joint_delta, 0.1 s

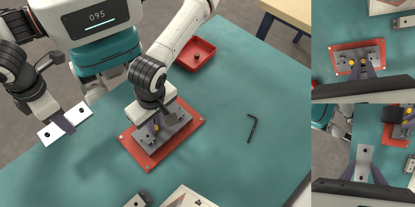R joints 126 48 -102 110 -62 96 -44, 392 -207 116, 0 0 -100, 96 26 0, 56. L joints 116 9 -109 75 -61 83 -104, 495 20 53, 0 0 -100, 27 -96 0, 19. Torso joints 261. Base. Camera 750 -60 655, -47 17 -87, 43 90 -6

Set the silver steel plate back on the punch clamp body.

R502499502499502503500490 L500500500500500500500514 B500500500
